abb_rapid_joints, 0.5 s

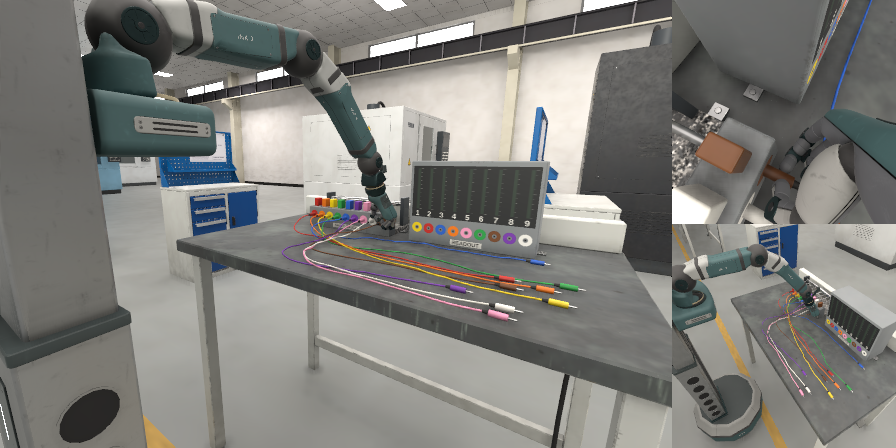R joints 11 76 63 21 95, 751 -95 43, 43 53 -73, 0 -81 -59, 3, tips 16 34 106, 18 58 109, 7 45 63. Torso joints 820. Base. Camera -202 -572 260, 81 56 -20, 57 -82 0
MoveAbsJ [10.5,76.0,63.0,20.6,94.7], vmax, fine, tool0;
g_MoveTo 2.6;
Set_thumb [15.9,33.8,106.2];
Set_index [18.4,57.9,108.7];
Set_middle [6.7,44.9,62.6];
Set_torso [820.0];
Set_base [0.0,0.0,0.0];

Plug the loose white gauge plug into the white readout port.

MoveAbsJ [10.5,75.8,63.3,20.6,94.6], vmax, fine, tool0;
g_MoveTo 12.1;
Set_thumb [17.4,28.0,106.2];
Set_index [17.3,66.0,107.6];
Set_middle [5.7,43.9,73.3];
